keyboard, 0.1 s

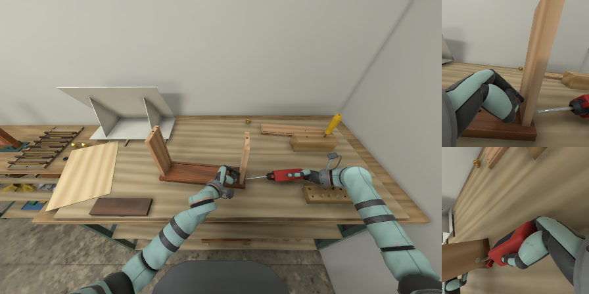R 261 517 341, -100 8 0, 6 79 61, 35, tips 12 15 104, 14 63 105, 2 63 105. L 66 514 343, 79 52 32, 25 21 -95, 0, tips 18 -37 68, 15 -38 104, 5 -36 62. Base. Head 0 42. Camera 583, 0 72 69, 100 0 0

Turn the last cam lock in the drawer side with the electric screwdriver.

R> x15
